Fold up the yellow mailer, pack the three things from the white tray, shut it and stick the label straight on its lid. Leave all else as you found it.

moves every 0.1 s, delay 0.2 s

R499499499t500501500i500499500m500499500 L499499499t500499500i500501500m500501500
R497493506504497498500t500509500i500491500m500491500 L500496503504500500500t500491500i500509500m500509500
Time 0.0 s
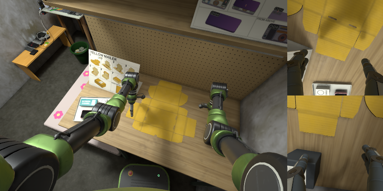C559 R606722347500600500507500600126t500425646i512574647m488574647e576638288 L481722366500600500493500400126t500575645i512426647m488426647e462632306

R492482516509492495500t500512500i500488500m500488500 L502490509510499500500t500488500i500512500m500512500
R483468527514484493500t500511500i500489500m500489500 L504479515518500499500t500489500i500511500m500511500
R473455534517477492500t500510499i500490499m500490499 L505465519525501498500t500489500i500511500m500511500
R465448538516472492500t500511500i500489500m500489500 L504450519530505497500t500489500i500511500m500511500
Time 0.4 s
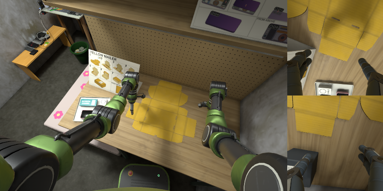C559 R605719350503600506501494600111t500435646i512563647m488563647e574639286 L482720368500600507494507400112t500565646i512436647m488436647e461634303

R460447541513469493500t500511500i500489500m500489500 L503438517532509498500t500489500i500511500m500511500
R457453546509467494500t500512500i500488500m500488500 L503432518530518501500t500489500i500511500m500511500
R456461552506465495500t500511500i500489500m500489500 L504432524526526506500t500489500i500511500m500511500
R456469558505463496500t500511500i500489500m500489500 L506441532518534512500t500489500i500511500m500511500
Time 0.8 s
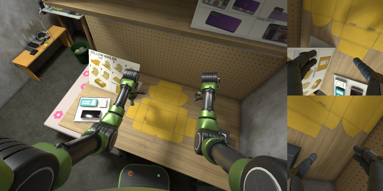C559 R592700367506596527463477590083t500449646i512549647m488549647e565643283 L484700377505590544484544412084t500551646i512450647m488450647e458645286

R455476560504461497500t500511500i500488500m500488500 L508452540510538518500t500489500i500511500m500511500
R455481561506458499500t500512500i500488500m500488500 L509462544501540520500t500489500i500512500m500512500
R456484560507455502500t500512500i500488500m500488500 L509469544494541521500t500488500i500512500m500512500
R458487557510453504500t500512500i500488500m500488500 L509473543492542518500t500488500i500512500m500512500
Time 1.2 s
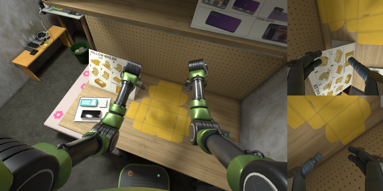C559 R578691385497595532430476567059t500461646i512538647m488538647e561639291 L486683388512583554448552432061t500540646i512461647m488461647e460644287

R460489555512452506500t500513500i500487500m500487500 L508476542493544513500t500487500i500513500m500513500
R465492547512458507500t500513500i500487500m500487500 L507481541498545506500t500487500i500513500m500513500
R473494537511466507500t500505499i500496499m500496499 L506485539502546500500t500495499i500504499m500504499
R482496524508478505500t500514495i500489497m500489497 L504490533506541496500t500486495i500511497m500511497
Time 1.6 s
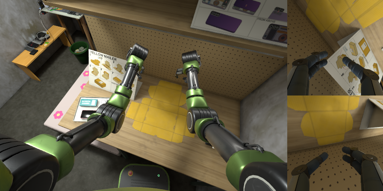C559 R561687407471590533407466511026t500478646i512521647m488521647e558629303 L490674405521590537410533472028t500523646i512478647m488478647e466630307

R491497511505489503500t500505499i500496499m500496499 L503493526507533495500t500496499i500503499m500503499
Rt500511497i500491498m500491498 L501496516506522496500t500489497i500509498m500509498
R500499499t500495502i500502501m500502501 L501498507504512497500t500503502i500500501m500500501
R500499498501500500500t500495502i500502501m500502501 Lt500497499i500503499m500503499
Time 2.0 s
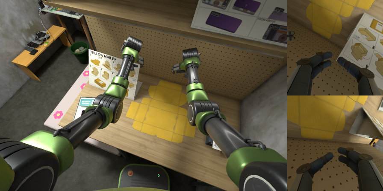C559 R556686413461586532408462490010t500487643i512514645m488514645e559626306 L492671414538587530408537510013t500514644i512484645m488484645e464626312

Lt500505502i500497501m500497501
Rt500498501 L500499499i500498501m500498501
R500499499
hold
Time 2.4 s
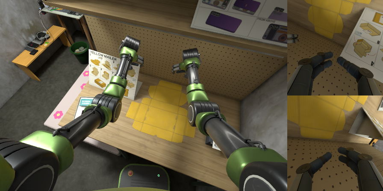C559 R556686413461586533408462489015t500483645i512515646m488515646e559627306 L492671416542586529409538517011t500514644i512486645m488486645e463626312

R500499499
R500499498
R500498498 L500498497
hold
R499498498
hold
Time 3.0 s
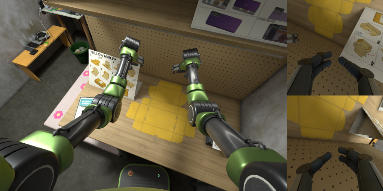C559 R557686413461586533408462489015t500483645i512515646m488515646e559627306 L492671415542586529409538517015t500517645i512484646m488484646e463626312

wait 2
B499501499
B494508490
L499499498 B486520474
B478532458
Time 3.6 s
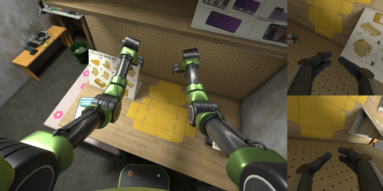C559 R556686413461586533408462490015t500483645i512515646m488515646e559627306 L492671415542586529409538517015t500517645i512484646m488484646e463626312

B473540448
B470544444
B470544445
B474539451
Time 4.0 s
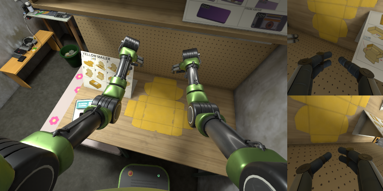C559 R555686412460586533408462489015t500483645i512515646m488515646e557627304 L491671414542586529409538517015t500517645i512484646m488484646e461627310

B481529462
R503503504 B489516478
hold
hold
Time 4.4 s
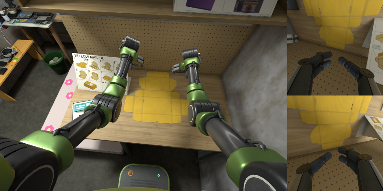C559 R557685415461586533408462489015t500483645i512515646m488515646e561626309 L493671417542586530409539518015t500517645i512484646m488484646e465626315

hold
hold
hold
hold
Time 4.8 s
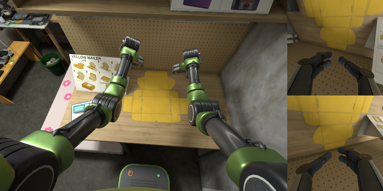C559 R556686413460586532408462490015t500483645i512515646m488515646e558627305 L492671415542586529409538517015t500517645i512484646m488484646e462626311

hold
hold
hold
hold
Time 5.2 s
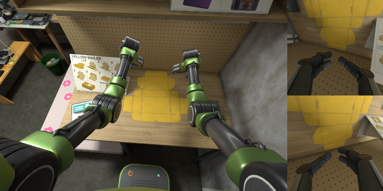C559 R557686413461586533408462489015t500483645i512515646m488515646e560627307 L492671415542586530409538517015t500517645i512484646m488484646e464626313

hold
hold
hold
R499501498 L499502498
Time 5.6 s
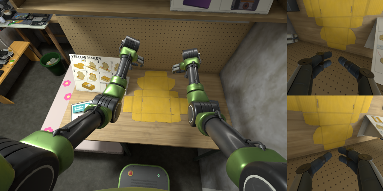C559 R556686413461586533408462490015t500483645i512515646m488515646e559627306 L492671415542586529409538517015t500517645i512484646m488484646e463626312

R499507499e500505504 L499507499e500505503
R500514499e500512504 L500514499e500513503
R500522499e500519503 L500521499e500520503
R500527499e500521503 L500527499e500522502
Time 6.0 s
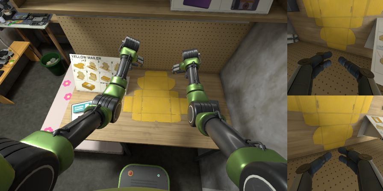C559 R556686413461586533408462489015t500483645i512515646m488515646e559627306 L492671415542586529409538517015t500517645i512484646m488484646e463626312

R500529499e500522503 L500530499e500523502
R500527498e500523503 L499528499e500523502
R500525498e500523503 L499526499e500523503
R500525498e500523503 L499524499e500523503
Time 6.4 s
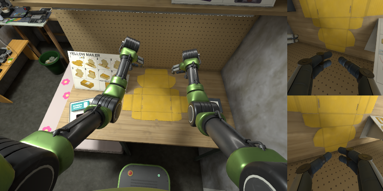C559 R556688413461586533408462489015t500483645i512515646m488515646e559628306 L492673415542586529409538517015t500517645i512484646m488484646e463627312

R499525499e500523503 L500525498e500523502
R499525499e500522504 L500525498e500524502
R499523499e500522503 L500524499e501523502
R500523499e500523503 L500524499e500523503
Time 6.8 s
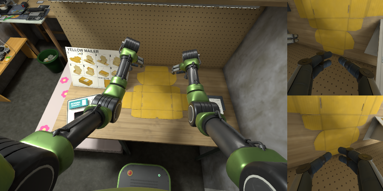C559 R556688413461586533408462490015t500483645i512515646m488515646e559627306 L492673415542586529409538517015t500517645i512484646m488484646e463626312

R500525499e500523503 L500525499e500524503
R500525498e500524503 L499525498e500524502
R500525498e500523503 L499524499e500524502
R500524498e500523503 L499524499e500523502
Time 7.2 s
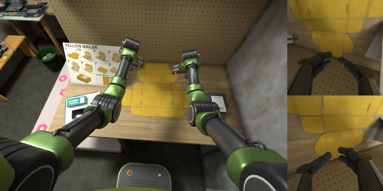C559 R556688413461586533408462489015t500483645i512515646m488515646e559627306 L492673415542586529409538517015t500517645i512484646m488484646e463626312

R500525499e500523503 L500525499e500523503
R500523499e500523503 L500523499e501524503
R499519499e500524503 L500519499e501524503
R499512499e500518502 L500513499e500517503
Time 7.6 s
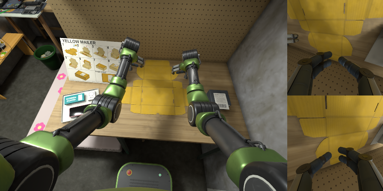C559 R556688413461586533408462489015t500483645i512515646m488515646e559628306 L492673415542586529409538517015t500517645i512484646m488484646e463627312

hold
hold
R500500498
hold
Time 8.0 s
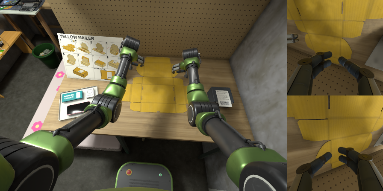C559 R556686413461586533408462490015t500483645i512515646m488515646e559627306 L492671415542586529409538517015t500517645i512484646m488484646e463626312

hold
hold
R503512500 L501517499
R506524500 L503535500
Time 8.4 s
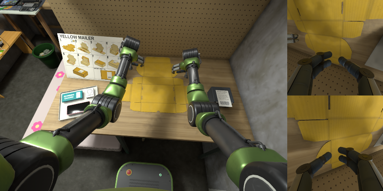C559 R556686413461586533408462490015t500483645i512515646m488515646e559627306 L492671416542586529409538517015t500517645i512484646m488484646e463626312

R506531500 L504552500
R504528500 L504557501
R502522499 L503551499
R501515498 L502541499
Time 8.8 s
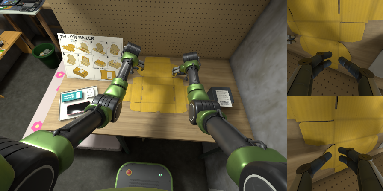C559 R558695414460586533408462489015t500483645i512515646m488515646e560625308 L493686416542586529409538517015t500517645i512484646m488484646e464625313

R500508498 L500528498
L500518498
L500509498
Rt500498501 L500504499
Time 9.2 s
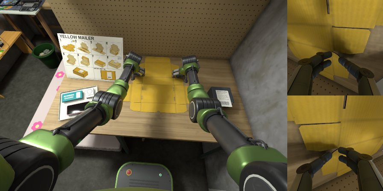C559 R559699414461586533408462489014t500485645i512515646m488515646e560624309 L494698416542586529409538517015t500517645i512484646m488484646e465623315

hold
Rt500497501 Lt500502501
hold
hold
R497502490500501500500t500496502 L498502493500501500500t500504501
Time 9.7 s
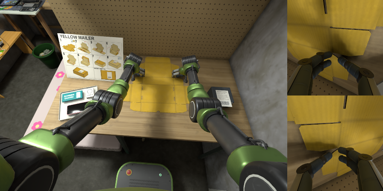C559 R559699414461586533408462489014t500484645i512515646m488515646e560624310 L494699417542586530409538517014t500515645i512484646m488484646e465623316

R495502482500503500500 L496502488500503500500t500504502
R493503469499504501500 L494502479500504500500
R490503459499505501500 L492502472500506500500t500505502
R489503453499506501500t500495501 L491502468499506500500t500505502
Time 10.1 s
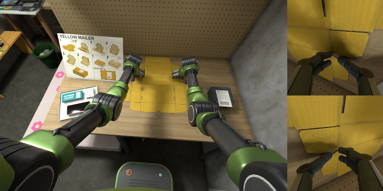C559 R558698411462586534408462491014t500484645i512515646m488515646e559627306 L494699415542586529410538519014t500515645i512484646m488484646e464625314

R488503452499506500500 L490502467499506500500t500505502
R488503452499506500500 L491502467499506500500t500505502
R489503454499506501500t500495502 L491503468499507500500t500505502
R490503460499506501500 L493503472499506500500
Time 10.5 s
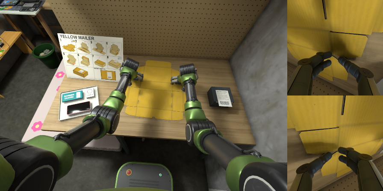C559 R554698395465586537407462498015t500483645i512515646m488515646e557641288 L491698404544586526411538526015t500516646i512484646m488484646e460636301

R492503468 L494503477499505500500t500505501
R495503479 L496503485
R497503489499501500500
Lt500505501
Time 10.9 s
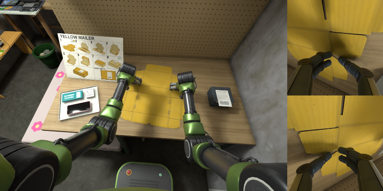C559 R552698385466586539408462503015t500483646i512515646m488515646e556646278 L489698397546586524413538531015t500517646i512484646m488484646e458640295

hold
Lt500506502
R499503496499500501500
hold
hold
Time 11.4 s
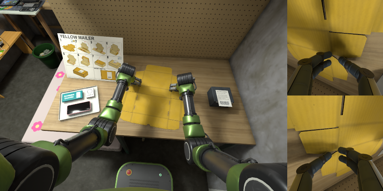C559 R552698384467586540407462504015t500483646i512515646m488515646e556646276 L488698396546586523413538532016t500517645i512484646m488484646e457641294

R505496496 L494496498
R511489495497500500500 L488489499498500500500
R516487492489501500500t500496501 L482487498490499504500
R518489490480501499500t500501499 L480489497482499508500t500499499
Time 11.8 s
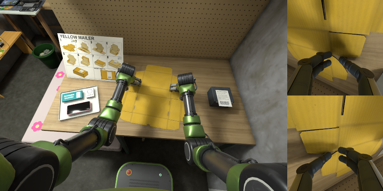C559 R553698383466586539408462504017t500482646i512515646m488515646e556647276 L488698396546586523413538532018t500519646i512484646m488484646e457641293

R519494487474501499500t500503499 L480493495476499511500t500496498
R519496486473501499500t500503499 L480496493475499512500
R517501480480500499500 L479501487482499509500t500497499
R513506475 L479506481
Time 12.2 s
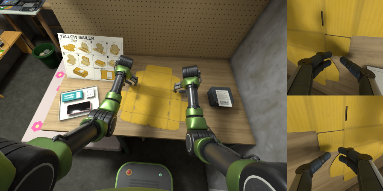C559 R559695379467593519407465513017t500481646i512515646m488515646e558643283 L481695395538592505409536523018t500519646i512484646m488484646e458637301

R508511478496500500500 L485511482t500499500
R503511486 L492511489
R501508495 L498508496
hold
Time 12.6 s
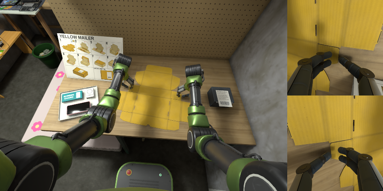C559 R563698372468594507407467518016t500482646i512515646m488515646e560642285 L474698389532595494407533518016t500517645i512484646m488484646e457635304

L500502500
R499502500
Lt500501501
Lt500502501
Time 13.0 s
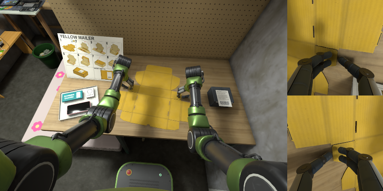C559 R564699372468595506407467518014t500484645i512515646m488515646e559642285 L474699389532595494407532518014t500516645i512484646m488484646e457634304

R496502500501500502500 L504502499499500497500
R490504501502500507500t500498501 L510503497498500493500t500502501
R487504501502500510500 L514504496498501490500t500502501
R487504501502500510500t500497501 L513504496498501491500
R489501500501500508500 L510501497498500492500t500503502
R491496500t500499501 L509496497
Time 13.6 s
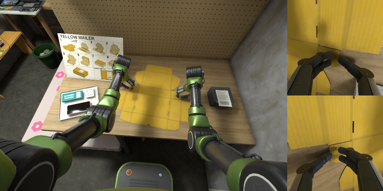C559 R562699372463593508409462518014t500485645i512515646m488515646e560642285 L476699389537593493409538518014t500516645i512484646m488484646e457634305

R492491500500500505500 L508491497499500495500
R493486500t500504500 L507486497499501495500t500496500
R493481500501500505500t500508499 L507481497t500492498
R492478499502499505500t500511498 L507478497499500495500t500489497
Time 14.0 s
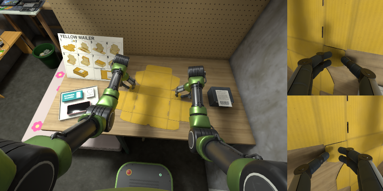C559 R560697373457590509412457518022t500476647i512515646m488515646e560642285 L478697389542590492412543517023t500524648i512484646m488484646e456634305

R489478500t500514497 L511478495t500486496
R484479501t500516496 L515479495t500485496
R479480503t500517495 L521481494t500484496
R473483504t500517495 L526485493t500484496
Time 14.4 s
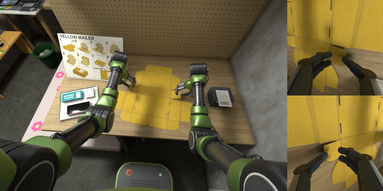C559 R558690372454588510413453517024t500474648i512515646m488515646e561643284 L479690388546589491413547517024t500525648i512484646m488484646e455634305

R468489506t500515496 L531490492t500487496
R466494506 L533495492
R467499506t500500501 L532499492t500501501
R469505505t500495502 L531505492t500505502
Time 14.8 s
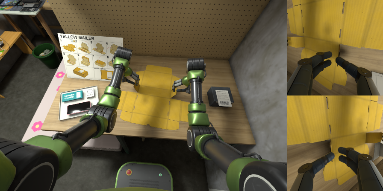C559 R550683374454588509414453517004t500494642i512515646m488515646e558641287 L488683387546588491414547517005t500506642i512484646m488484646e459634305

R472513504t500493503 L528513493t500507503
R476520503t500491503 L524520494t500509504
R480524502t500488504 L520524494t500512505
R482525502t500484506 L517525495t500516506
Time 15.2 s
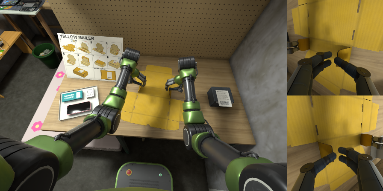C559 R539685377453588510414452516003t500495641i512515646m488515646e554640289 L498685385547588491414548517004t500505641i512484646m488484646e463634304

R484520503t500489503 L516521496t500512503
R487517502t500493502 L513517496t500508502
R491513500 L509513497
R495508500
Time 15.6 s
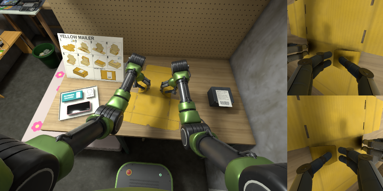C559 R534692377453588509414452517016t500482646i512515646m488515646e553640288 L504692383547588490414548517017t500518646i512484646m488484646e465633303

L502503498t500500501
Rt500501500 Lt500499500
Lt500498499
Rt500501500 Lt500498499
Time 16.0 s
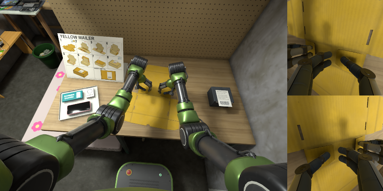C559 R532695378453588510414452517019t500479646i512515646m488515646e552640290 L506695383547588491414548517020t500521647i512484646m488484646e466633304

R499500499t500496500i500506500m500506500 L500501499t500503499i500495500m500495500
R504492498t500485500i500514501m500514501 L495492500t500514500i500487500m500487500
R510483496t500473499i500521500m500521500 L488483501t500526499i500479500m500479500
R520477495t500470498i500521500m500521500 L479477503t500530498i500479500m500479500
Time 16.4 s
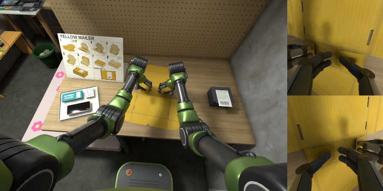C559 R532695378453588509414452517021t500480646i512518646m488518646e552640289 L506695383547588490414548517020t500520645i512482646m488482646e466633303

R526475493501502501500t500476497i500514500m500514500 L473475503501498499500t500525497
R523469492504512501500t500491499 L473470495503489499500t500510499
R517463490509523501500t500505501 L477464485506477497500t500496501
R507464488513537503500t500509502 L484467471509462494500t500490502
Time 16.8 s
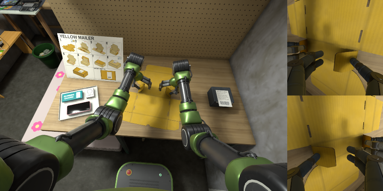C559 R537689376453587510414452517070t500451644i512538647m488538647e554641288 L500689384548588491414548517070t500549644i512462647m488462647e463634303

R500470486515547506500t500508501 L490474461511451491500
R494479485514553510500 L494484456510445487500
R492485487511555514500 L497490456508443484500
R491490489507554517500 L498494458503443481500
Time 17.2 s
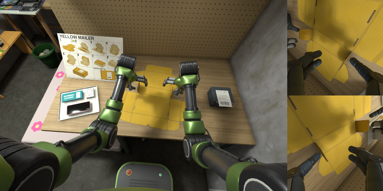C559 R541677374459583539427445541068t500456645i512541647m488541647e555646276 L494678377551584519416553488068t500544645i512459646m488459646e458644288

R490493491503553520500 L500496460499445480500
R490495492499553521500 L500498462494446479500
R490496493496553523500 L501499464489447479500
R490495494491553523500 L501500465485447479500
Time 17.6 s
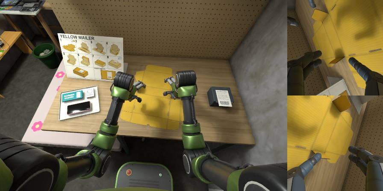C559 R539673371484571569483430569066t500457645i512541647m488541647e554650264 L493675362538571559459570441066t500542645i512459646m488459646e451652262

R490496494487552524500 L502500465481448480500
R489496495483551523500 L503501464477448481500
R489498494480551522500 L504502463474449483500
R488498494477551521500 L506504461471449485500
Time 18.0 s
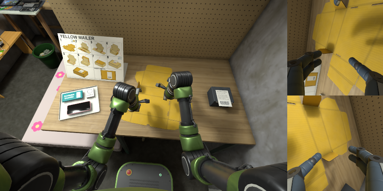C559 R536671369504575566539438568066t500457645i512541647m488541647e553650266 L493675352519574564513563423066t500542645i512459646m488459646e449653256

R487501493474550520500 L507506459470449486500
R486506493475551519500 L510511456470448487500
R485514493476551519500 L514517453471448487500
R483528492480551518500 L522528451474452488500
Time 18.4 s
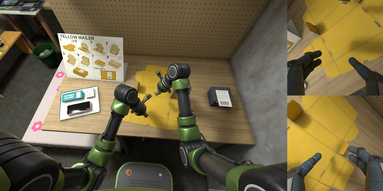C559 R532671367515592537586469541066t500457645i512541647m488541647e551647275 L495677339500590543569531434066t500542645i512459646m488459646e449653254

R481540493483548517500 L529536453479458489500
R483547494490536513500 L531540464487470492500
R487546496496523508500 L527538477495483495500
R493539498500511503500 L518526489500492497500
